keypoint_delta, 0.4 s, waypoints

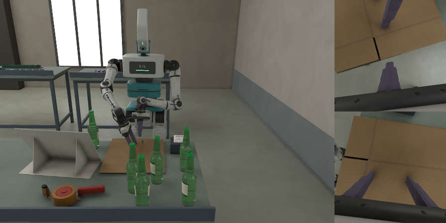R -211 824 1581, 36 93 0, 1 0 -100, 96. L -192 825 1765, -4 94 -34, -99 0 13, 0. Base. Camera 1592, 0 34 94, 100 -1 0

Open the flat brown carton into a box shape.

R500515501500500496500500505 L501501496499500500499500500 B500500500
